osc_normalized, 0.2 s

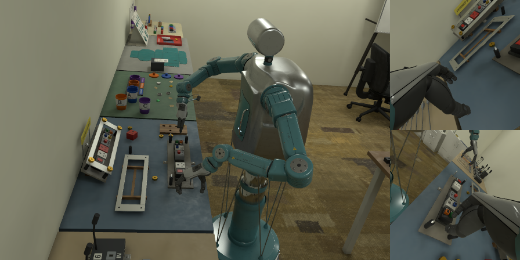R 398 -182 101, 0 0 -100, 18 98 0, 12, tips 15 28 125, 15 67 126, 6 44 74. L 382 359 122, 0 0 -100, -100 1 0, 73, tips 15 -3 124, 21 -91 126, 4 -91 125. Base. Camera 528 1459 1023, -11 -87 -49, -99 7 9

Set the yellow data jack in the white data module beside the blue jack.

[-0.022, -0.227, 0.005, 0.000, -0.003, -0.402, 0.75, 0.000, 0.000, 0.000, 0.000, 0.000, 0.000, 0.000, 0.000, 0.000, 0.000, 0.000, 0.000, 0.000, 0.000, 0.000, -0.52, 0.000, 0.000, 0.000, 0.000, 0.000, 0.000, 0.000, 0.000, 0.000, 0.000, 0.000, 0.000]
